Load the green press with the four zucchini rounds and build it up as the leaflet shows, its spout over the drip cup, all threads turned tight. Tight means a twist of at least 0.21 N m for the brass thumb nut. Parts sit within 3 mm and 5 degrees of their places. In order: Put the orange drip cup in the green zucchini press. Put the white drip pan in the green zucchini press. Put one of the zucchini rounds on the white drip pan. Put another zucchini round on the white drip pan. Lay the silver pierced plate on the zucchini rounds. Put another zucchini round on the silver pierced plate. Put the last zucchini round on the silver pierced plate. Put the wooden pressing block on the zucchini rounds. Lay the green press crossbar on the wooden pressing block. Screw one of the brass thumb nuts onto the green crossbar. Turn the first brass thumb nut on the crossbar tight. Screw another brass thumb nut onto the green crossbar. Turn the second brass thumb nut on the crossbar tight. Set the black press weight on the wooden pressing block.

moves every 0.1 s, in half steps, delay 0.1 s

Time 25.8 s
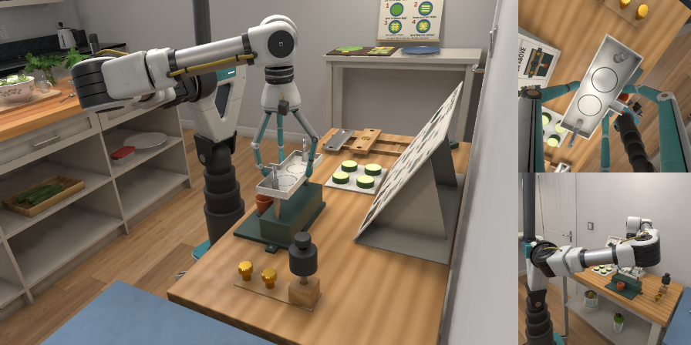C527 R507603449500600500413500549082t500442699i535522699m465522699e420543442

R500576503
R500556503
R499536504
R499518504
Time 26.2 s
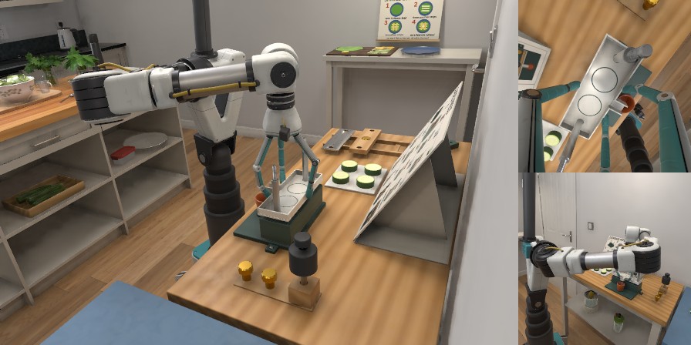C527 R507615449500600500413500549082t500442699i535522699m465522699e419548440

hold
R500500503
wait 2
Rt500516499i496492499m504492499
Rt500499500i500499500m500499500
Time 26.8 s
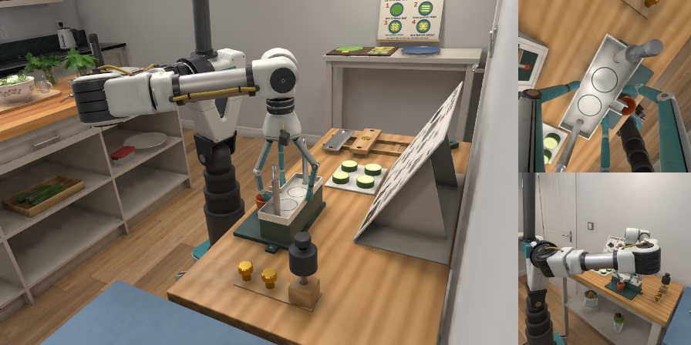C527 R507617449500600500413500549083t500441699i535523699m465523699e419549440

Ri501500500m499500500
R500496503t500499500i502500500m498500500
R500486503t500499500i503501500m497501500
R500470503t500498500i503501500m497501500
R500444503t500492500i513506500m487506500e498476506
R499418504t500491500i517507500m483508500
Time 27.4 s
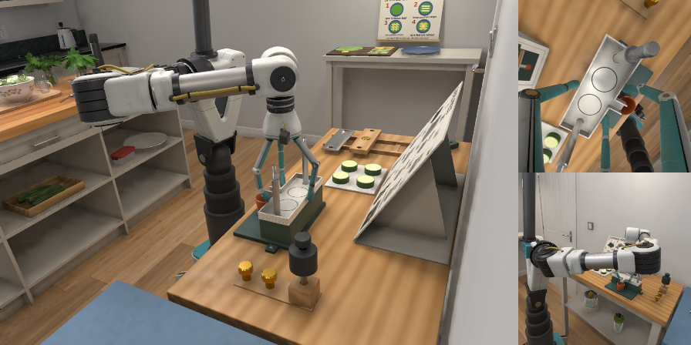C527 R507616449500600500413500549088t500438699i538525699m462524699e419549440

R502390504t500496500i513506500m486506500
R500370506t500502500i506502500
R500368506t500504500
R499380504t500504501m500500501
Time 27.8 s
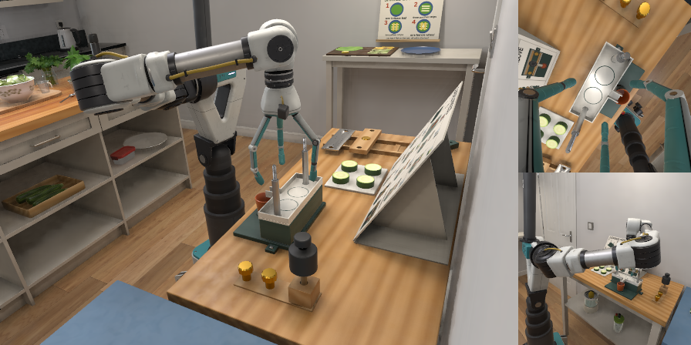C527 R507601449500600500413500549116t500432699i553531699m446531699e420542442

R499410504t500504501
R500438503e506474508
R500466503t500502500
hold
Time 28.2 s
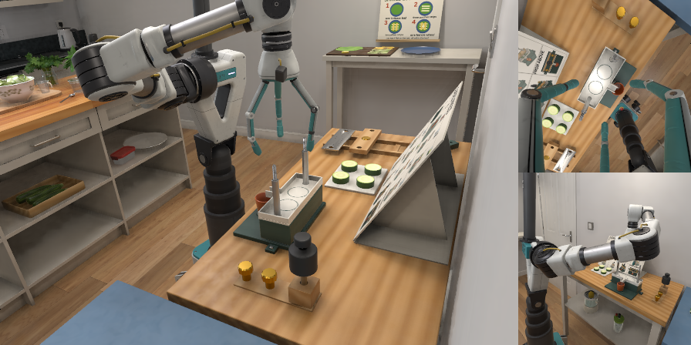C527 R507584449500600500413500549113t500437700i554531699m446531700e422536444

hold
hold
B500500501
B503507511
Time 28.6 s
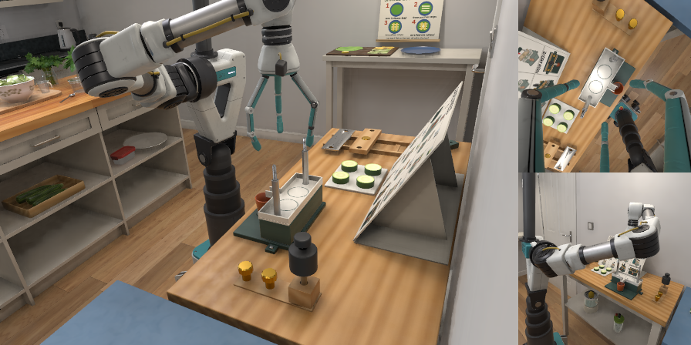C527 R507583449500600500413500549112t500438700i554531699m446531700e422535444

B507519528
B510532546
B512540557
B513542560
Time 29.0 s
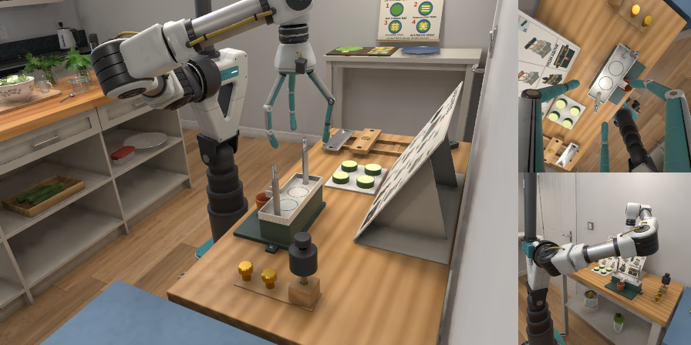C527 R521583455501600500410500543112t500438700i554531699m446531700e439535445

B512537554
B509525540
B504511521
hold
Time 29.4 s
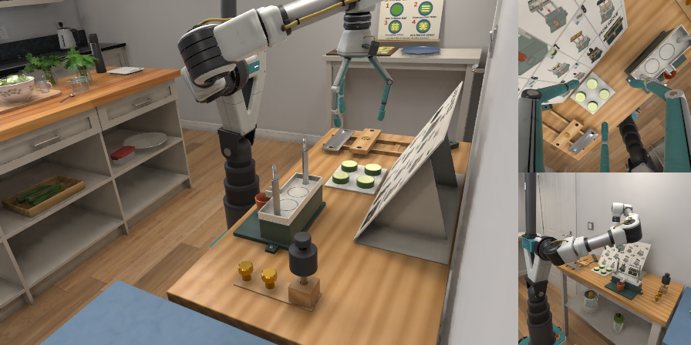C527 R555582479499600499404499528112t500438700i554531699m446531700e472534454

hold
hold
hold
hold
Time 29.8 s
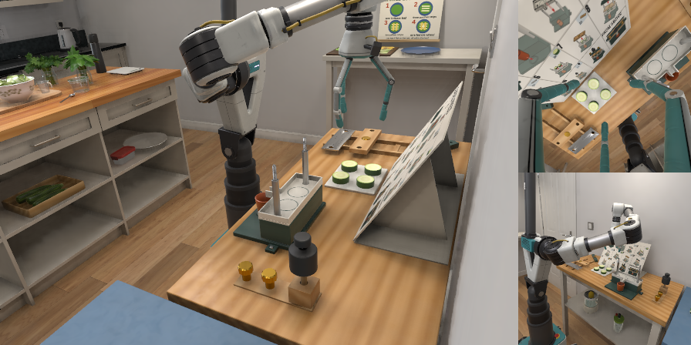C527 R554583476500600500404500528112t500438700i554531699m446531700e472535453

R504494514
hold
hold
hold
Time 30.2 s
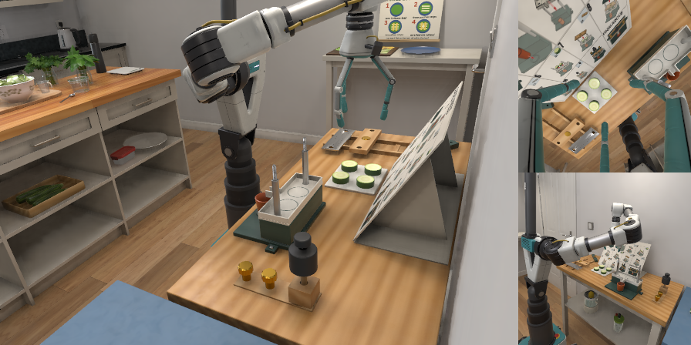C527 R555582478500600500404500528112t500438700i554531699m446531700e473535454

hold
R502508504t500505500i495497501m504498500
R506522508500498500500t500510500i490494501m508495500
R509540511500494500500t500512500i489494500m510494500
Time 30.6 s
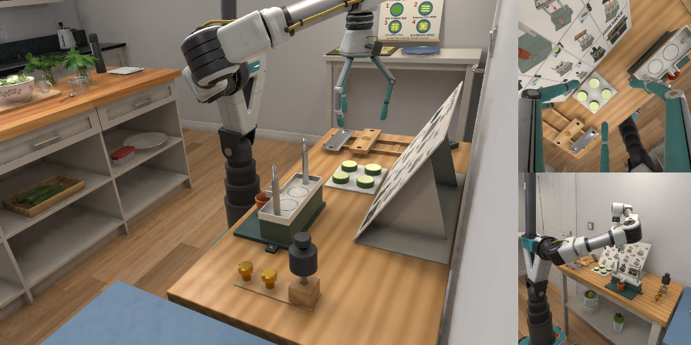C527 R555583478500600500404500528110t500439700i553531699m447531700e473535453

R514554512500488500500t500512500i490494500m510494500
R515562513500486500500t500512500i490494500m510494500
R517564514500484500500t500512500i490494500m510494500
R515564516500484500500t500501500i499499500m501499500
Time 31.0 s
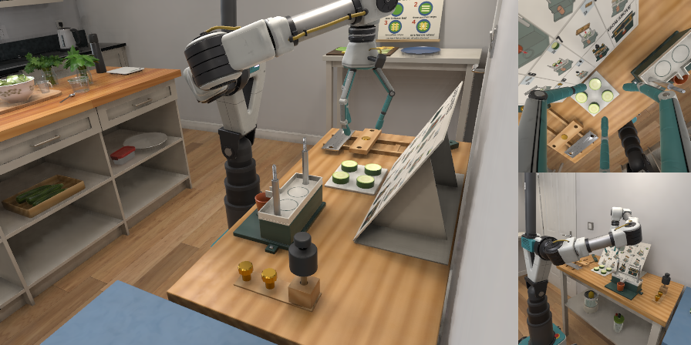C527 R557591479500600500403500523079t500455700i540523700m459524700e475538453

R517564514500484500500t500507499i491495499m509495499
R514564515500484500500t500503500i497499500m502499500
R515566513501486498500t500505500i496498500m505497500e511524496
R515566513500486497500t500506499i493496499m507496499
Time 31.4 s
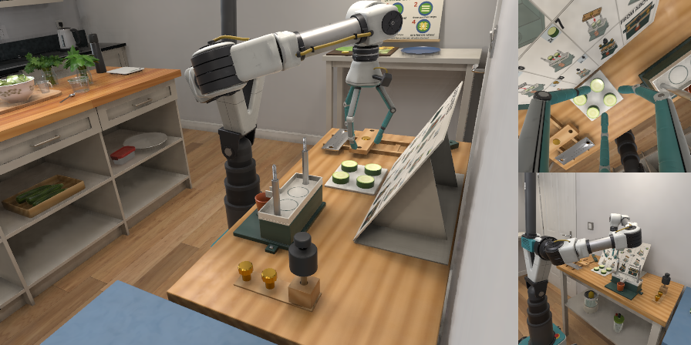C527 R559602481499600500401499514060t500464699i531518699m468519699e477543452

R515566513500486497500t500501500i501500500m502499500
R514564515500484500500t500499500i502501500
R515560513500486500500
R512546510500488500500i501501500
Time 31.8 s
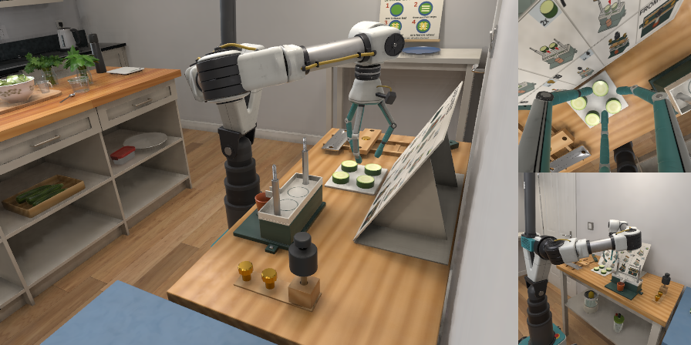C527 R562613483500600500400500506056t500466699i530517699m470517699e479546451

R508530509
R505516507
R502506504500498500500
hold
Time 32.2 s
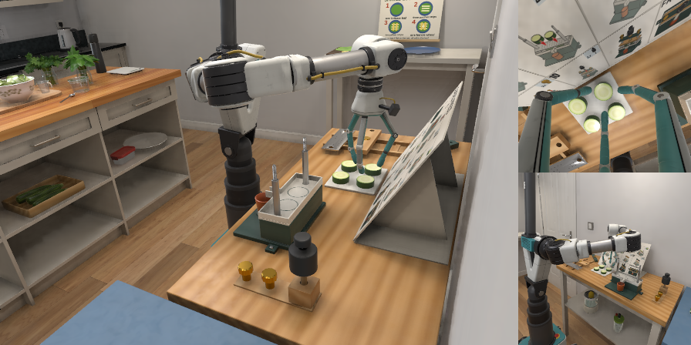C527 R564619484500600500400500501058t500465699i531518699m470518700e481549451

hold
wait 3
R500496506
hold
hold
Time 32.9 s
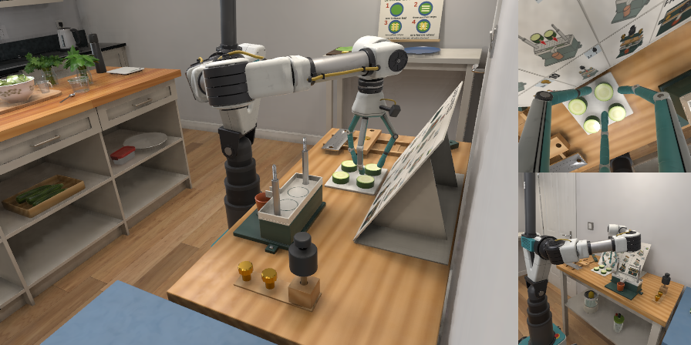C527 R564620484500600500400500500058t500465699i531518699m470518700e482549451

hold
hold
R499512504
R499528504
R499546504
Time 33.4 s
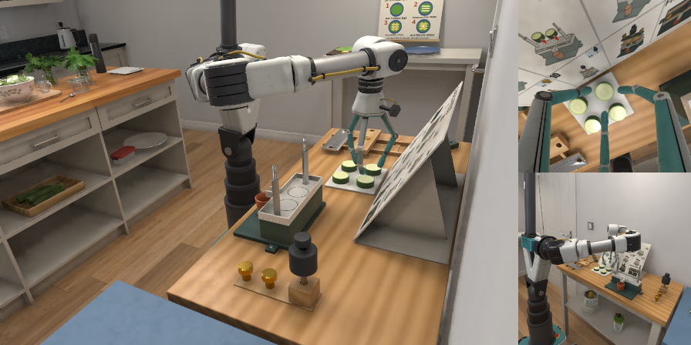C527 R564621484500600500400500500058t500465699i531518699m470518700e482549451

R499554504
R499548504
R499536504
R500520503
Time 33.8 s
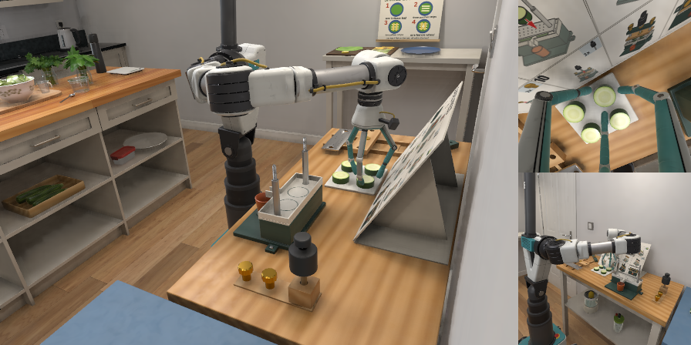C527 R564629485500600500400500500058t500465699i531518699m470518700e482553451

R499508502
hold
hold
hold
Rt500502500i498499500m502498500
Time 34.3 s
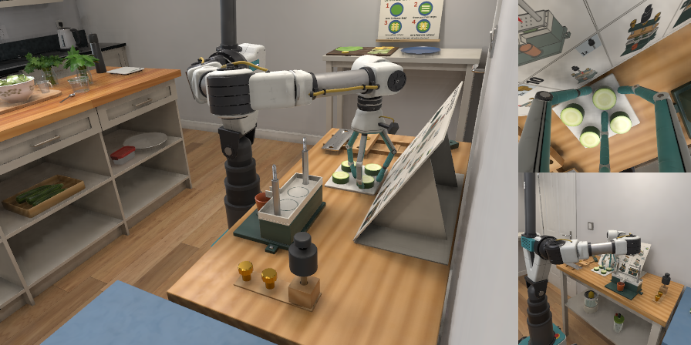C527 R564631484500600500400500500058t500465699i531518699m470518700e482554451

Rt500505500i496497500m504497500
Rm504497500
Rt500505500i496497500m505498500
Rt500504500i496498500m505498500
Rt500504500i496498500m505498500
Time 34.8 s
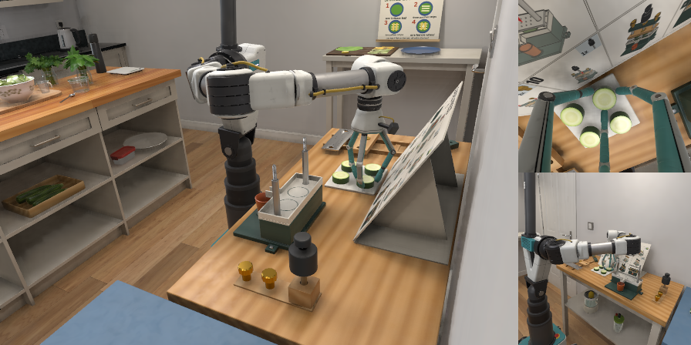C527 R564631484500600500400500500048t500470699i527515699m474515700e482554451

Rt500501500i499500500m501499500
Rt500504499i494496498m506496498
Rt500509497i488493496m512493496
Rt500510497i487493496m513492496
R500496503
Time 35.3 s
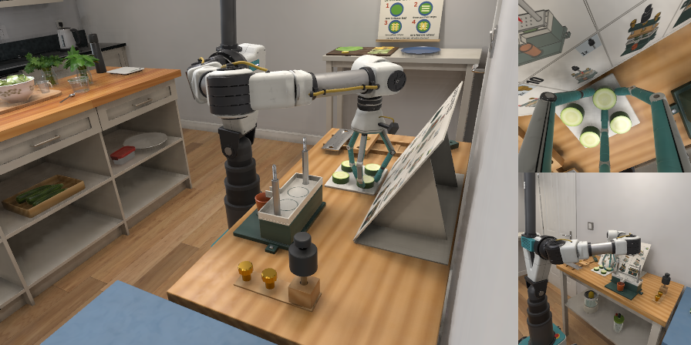C527 R564631484500600500400500500043t500472699i525514699m476514699e482554451

R500488503
R500478503
R497454503i489493497e492478501
R496430502
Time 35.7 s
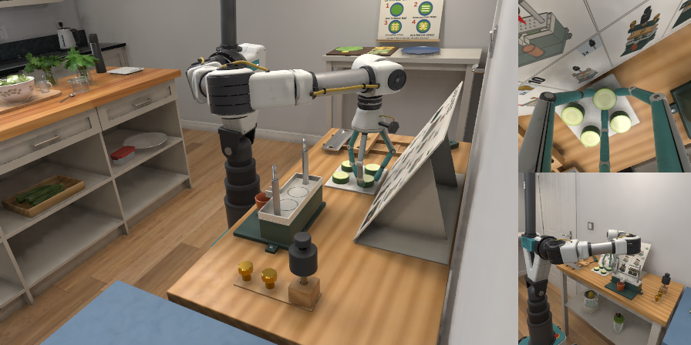C527 R564630484500600500400500500043t500473699i524514699m476514699e482554451

R490400496
R481380491
R463374481
R444380470500500500500
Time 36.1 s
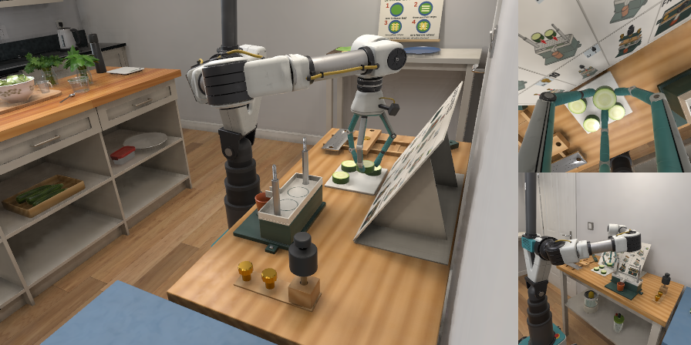C527 R563617484500600500400500500043t500473699i525514699m476514699e480548451

R426394457
R410408448e409486490
R399418442e400494490
R396424439e402496494
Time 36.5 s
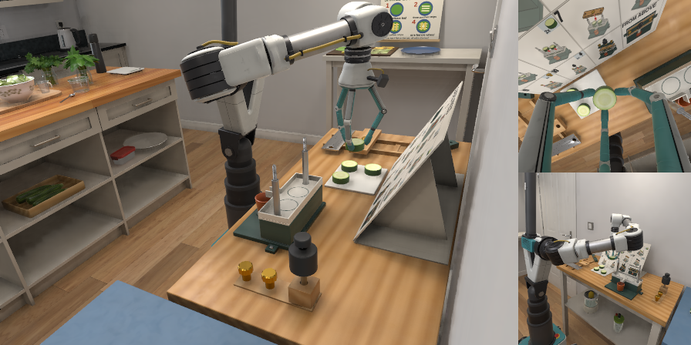C527 R554600478501600500400501500043t500473699i525514699m476514699e469544450

R396424439
R398426438
R396426439
R398436441
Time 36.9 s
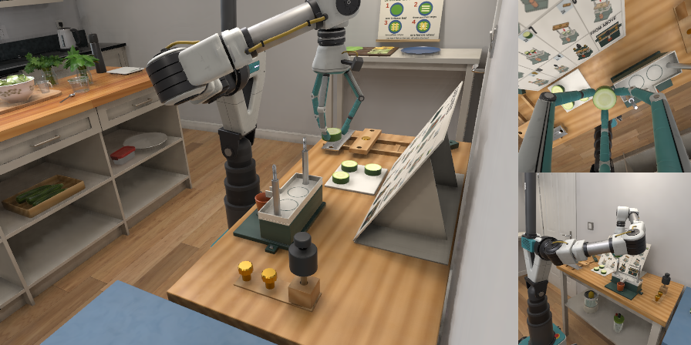C527 R536586467501600500400501500043t500473699i525514699m476514699e453543449

R407480446
R420536455
R442588469e424558503
R463616481e432554505
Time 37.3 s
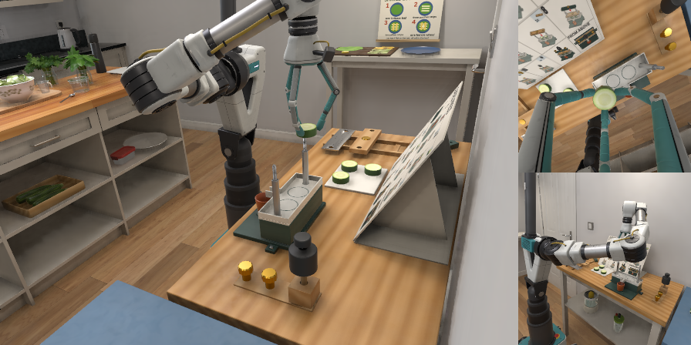C527 R520582457501600500400501500043t500473699i525514699m476514699e440548450

R481620491
R491610498
R496586502
R497558503
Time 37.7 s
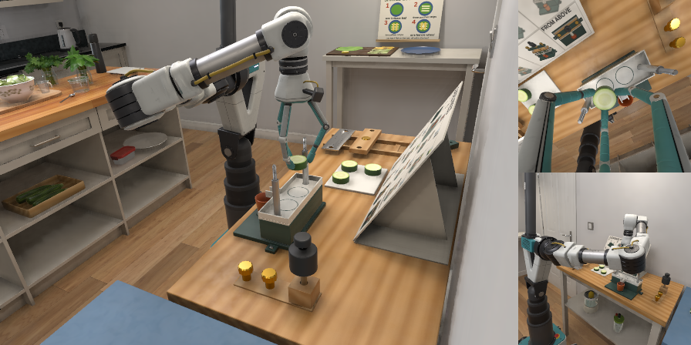C527 R515601454500600500400500500043t500473699i525514699m476514699e431556450

R500532503
R500516503
R500506503
hold
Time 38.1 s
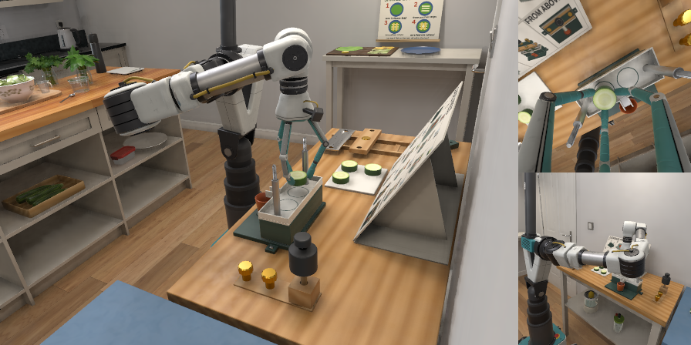C527 R515609454500600500400500500043t500473699i525514699m476514699e429558450

hold
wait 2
R500504503t500506499i491494498m510494497
R502510504t500505499i492495498m509494497
R502522504t500504500i493496499m508495498
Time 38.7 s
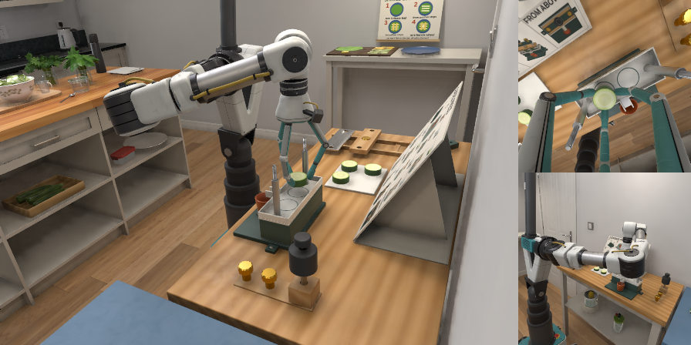C527 R515609454500600500400500500043t500472699i525514699m476514699e429558450

R500528503i494496498m506496498
R499530504i494497499
R497524503t500504499m505497499
R499514504i495498499
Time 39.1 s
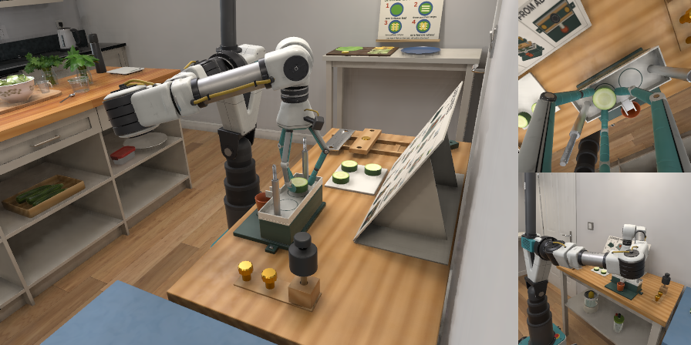C527 R515613454500600500400500500043t500471699i525513699m476514699e428560451

R500506503i495497499
Rm505497499
Rm504497499
hold
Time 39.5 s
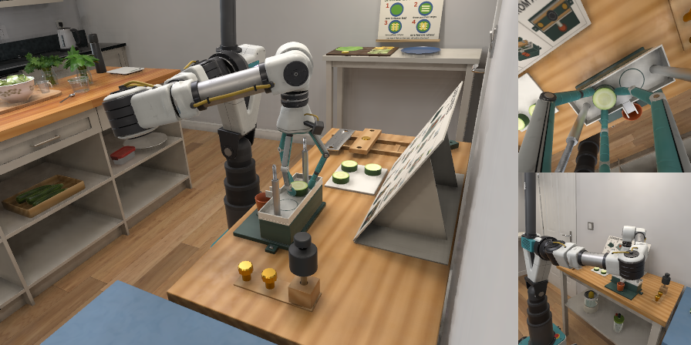C527 R515616454500600500400500500044t500471699i525514699m476513699e428560451

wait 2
Rt500502500i498499500m502499500
Rt500501500i500500501m501500500
Rt500499500i501500500m499501500
Rt500498500i501501500m498501500
R499492504i501501499
R499480504t500498500
R499456504t500497500m497502500
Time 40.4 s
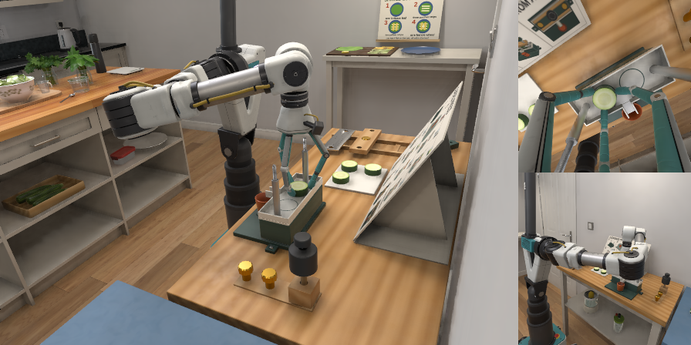C527 R515616454500600500400500500045t500471699i527515700m476513699e428560451

R500430503t500499500
R503400505498504499500
R506378511498510499500m499501500
R517368523500520500500e539448497
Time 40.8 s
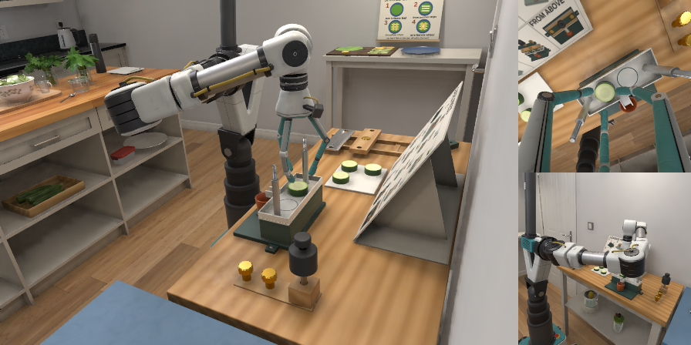C527 R515604454501600500400501501050t500468699i527515699m473515699e430558450

R528370538500532500500
R550396559500540503500
R569432579499544502500
R585480592499544502500
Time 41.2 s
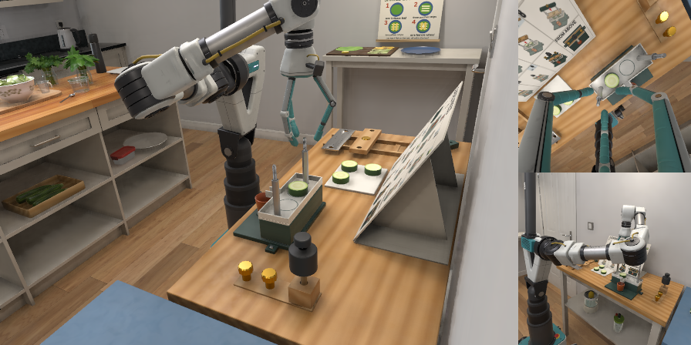C527 R521585460501600500402501518050t500468699i527515699m473516699e438549450

R593520597500544500500
R593548594500544500500e585476502
R596560588501544498500e585480505
R597564584501544498500
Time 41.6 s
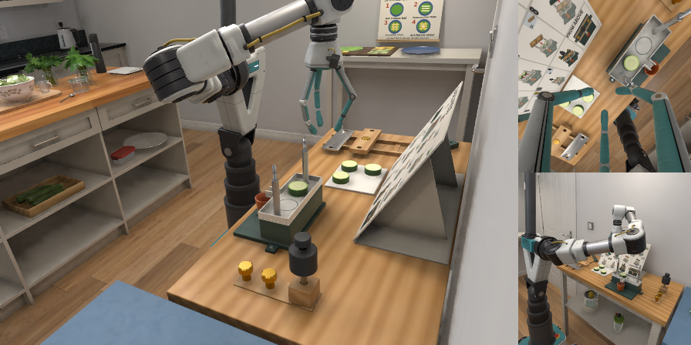C527 R536588475500600499409500542050t500468699i527515699m473516699e454542450

R598566582501544498500
R599568578501544498500
R600568576501544498500
R602570572500544497500
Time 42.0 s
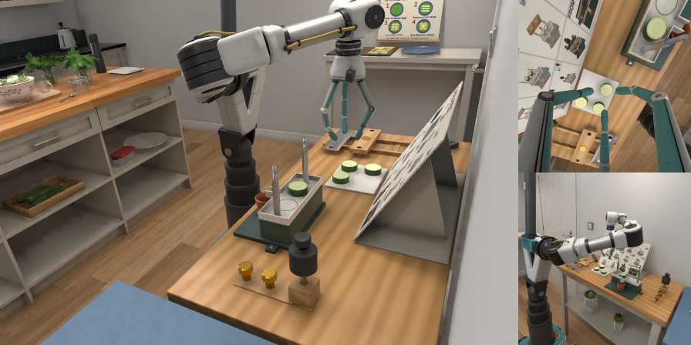C527 R550597486499600500421500561050t500468699i527515699m473516699e471539452

R599572569500542497500e603506528
R590574562500540497500e594512529
R576572550500536497500e578516526
R552560535500528497500e552518516
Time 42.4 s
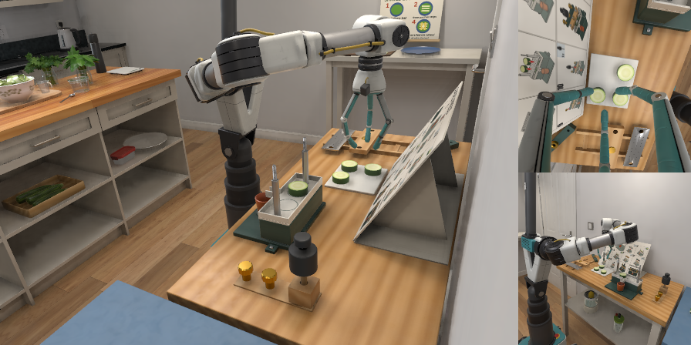C527 R567610497499600500438500578050t500468699i527515699m473516699e489539456

R531546522501520498500
R514528512
R505516507501506498500
R500508503
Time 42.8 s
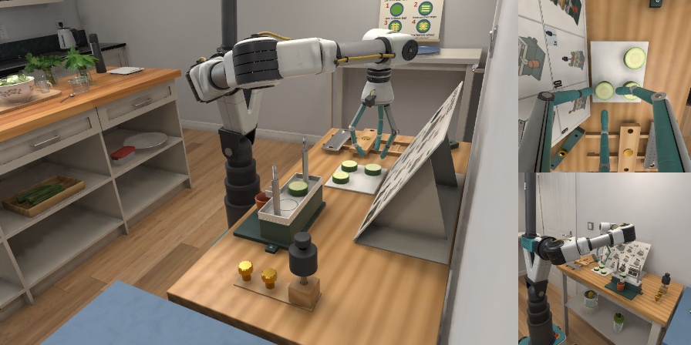C527 R574619502500600500449500586050t500468699i527515699m473516699e496542459

hold
hold
hold
hold
R499512504t500496500i504503500m496502500
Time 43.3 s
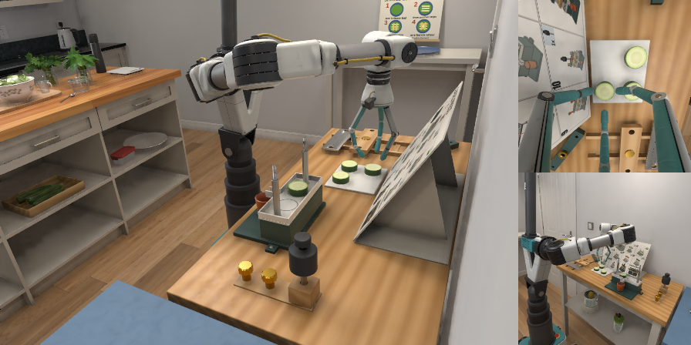C527 R574620502500600500450500587050t500468699i527515699m473516699e496542458

R497528503
R497546503
R497552503
R497548503
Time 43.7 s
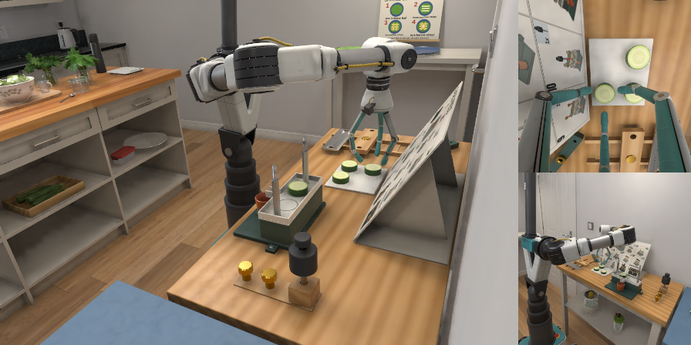C527 R574625502500600500450500587058t500465699i531518699m469517699e497544458

R497536503
hold
R499508504
hold
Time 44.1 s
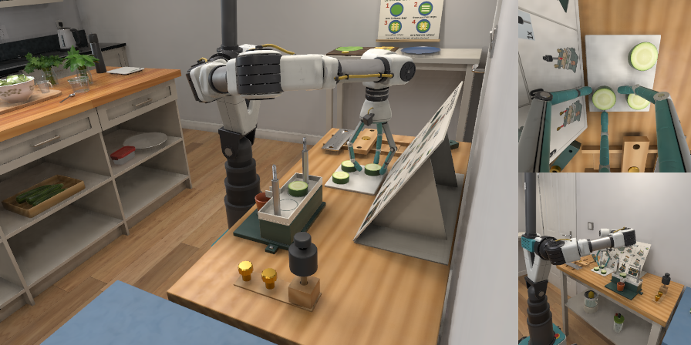C527 R574631502500600500450500586058t500465699i531518699m469518699e497547457

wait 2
Rt500502500i498499500m502499500
Rt500504500i496498500m504498500
Rt500504500
Rt500504500i496498500m504498500
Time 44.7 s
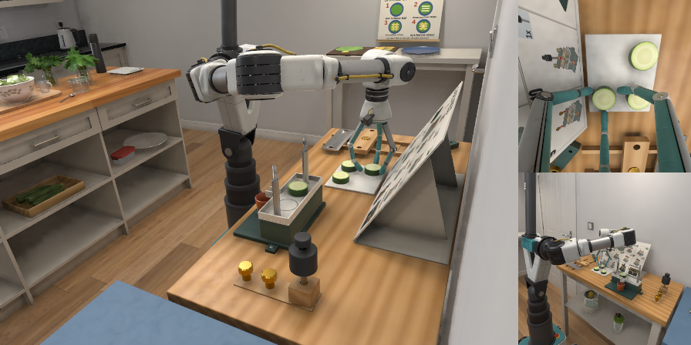C527 R574631502500600500450500586053t500467699i529517699m471516699e497548457

Rt500504500i496498500m504498500
Rt500504500i496498500
Rt500504500i497498500m504498500
Rt500501500i499499500m502499500
Rt500505498i493496498m507496498
R499498502t500509498i488493497m512493497
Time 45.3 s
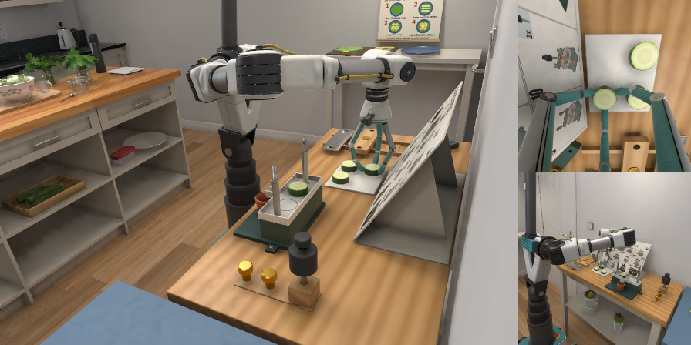C527 R574631502500600500450500586045t500471700i525515699m475515699e497547457

R499496502t500509498
R499490502
R499480502m511493497
R499458502
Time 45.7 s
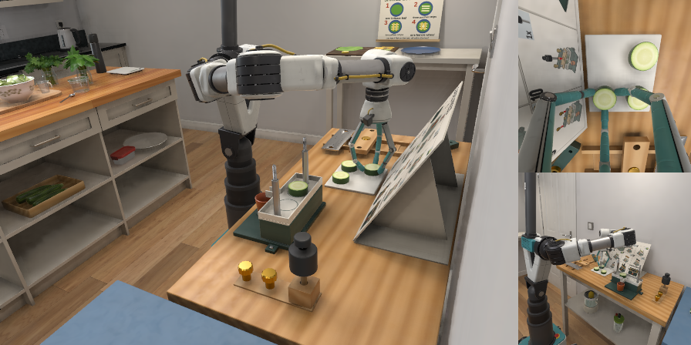C527 R574631502500600500450500586043t500472699i524514699m476514699e497547457

R494434500
R487404494
R476384482e466454500
R462374467e446452493
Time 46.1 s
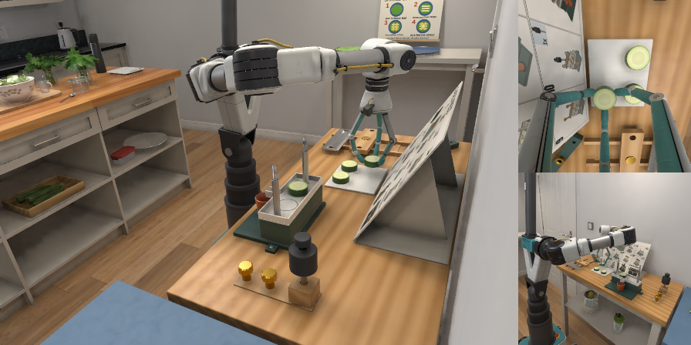C527 R573622501500600500450500586043t500472699i524514699m476514699e496544457

R447378454499500502500
R430392440
R418406429
R411422420
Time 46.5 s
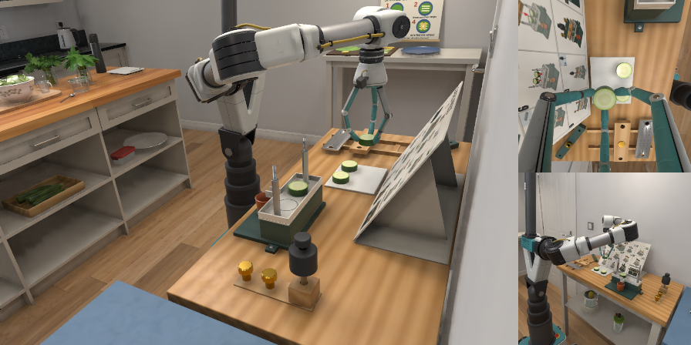C527 R566603494500600500450500586043t500472699i524514699m476514699e485537456

R405434415
R402444412e389512478
R400450411e388516483
R398452409
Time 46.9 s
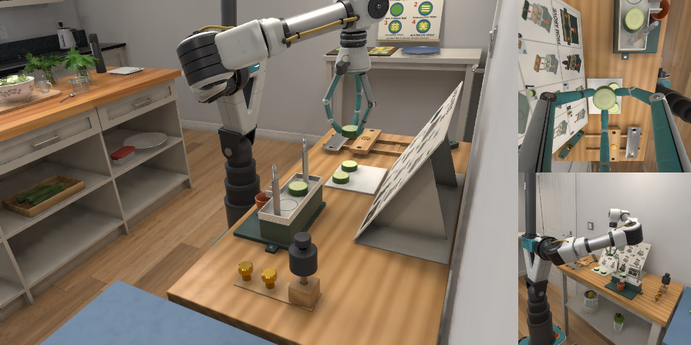C527 R551591480501600500450500586043t500472699i524514699m476514699e468537452

R398452409
R398452409
R398456409
R396468410
